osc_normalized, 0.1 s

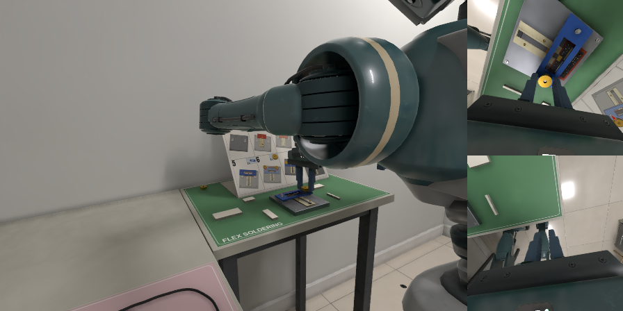R 308 -172 956, -1 0 -100, 17 -98 0, 15. L 390 54 891, 0 0 -100, 89 45 0, 30. Base. Camera -232 440 1161, 95 -22 -21, -24 -97 -6

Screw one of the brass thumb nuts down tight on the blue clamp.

[0.000, 0.000, 0.000, 0.000, 0.000, 0.000, 0.72, 0.000, 0.000, 0.000, 0.000, 0.000, 0.000, 0.38, 0.000, 0.000, 0.000]
